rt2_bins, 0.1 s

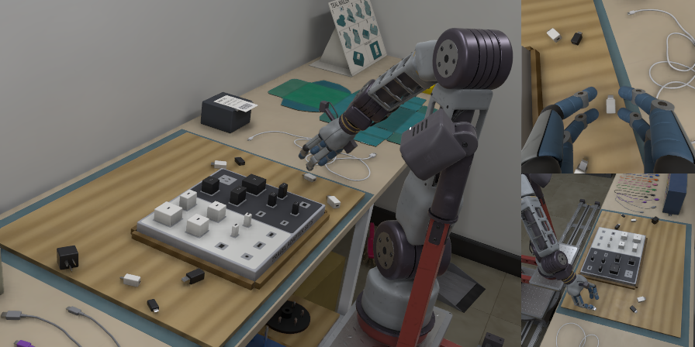R 660 -235 78, 55 -13 -82, -23 -97 0, 30, tips 18 -23 147, 18 23 147, -18 22 147, -18 -23 147. Base. Camera 108 1214 789, 39 -81 -45, -87 -48 11

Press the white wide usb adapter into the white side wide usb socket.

0 128 128 127 128 128 128 193 128 128 128 128 128 128 128 128 128 128 128 128 128 128 128
